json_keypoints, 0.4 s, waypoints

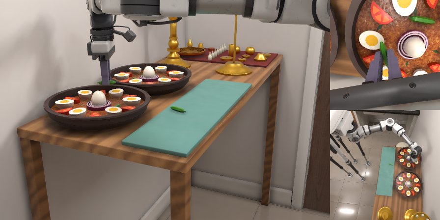R 844 -13 91, -1 -1 -100, -51 86 0, 11. Base. Camera 75 839 411, 52 -78 -35, -84 -54 -2
{"arm": {"points": [844.6, -12.4, 211.4, 851.6, -26.5, 91.4, 835.8, 0.2, 91.4]}, "base": [0.0, 0.0, 0.000]}

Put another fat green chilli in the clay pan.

{"arm": {"points": [858.3, 4.2, 183.4, 866.8, -7.0, 63.3, 848.6, 16.1, 63.5]}, "base": [0.3, 0.6, 0.000]}
